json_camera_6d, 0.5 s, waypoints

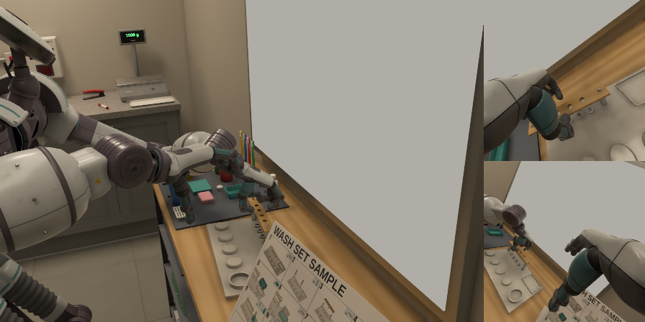R -65 68 978, 39 69 61, 63 -68 37, 119, tips 21 -14 152, 30 130 154, 6 130 155. L 59 159 1418, 4 94 33, -98 11 -19, 24, tips 24 -27 134, 25 -89 135, 9 -54 92. Base. Camera 762, -5 -93 -36
{"right": {"position": [-0.065, 0.068, 0.978], "rotation": [-0.677, -0.240, 0.696, 0.627, -0.683, 0.375], "gripper": 0.119, "thumb": [0.021, -0.014, 0.152], "index": [0.030, 0.130, 0.154], "middle": [0.006, 0.130, 0.155]}, "left": {"position": [0.059, 0.159, 1.418], "rotation": [0.215, 0.318, -0.923, -0.976, 0.112, -0.189], "gripper": 0.024, "thumb": [0.024, -0.027, 0.134], "index": [0.025, -0.089, 0.135], "middle": [0.009, -0.054, 0.092]}, "base": [0.000, 0.000, 0.000]}

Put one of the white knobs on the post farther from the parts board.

{"right": {"position": [-0.065, 0.069, 0.978], "rotation": [-0.677, -0.240, 0.696, 0.627, -0.683, 0.375], "gripper": 0.119, "thumb": [0.021, -0.014, 0.152], "index": [0.030, 0.130, 0.154], "middle": [0.006, 0.130, 0.155]}, "left": {"position": [0.054, 0.118, 1.435], "rotation": [0.321, 0.299, -0.899, -0.946, 0.148, -0.289], "gripper": 0.024, "thumb": [0.024, -0.027, 0.133], "index": [0.025, -0.089, 0.135], "middle": [0.009, -0.054, 0.093]}, "base": [0.000, 0.000, 0.000]}
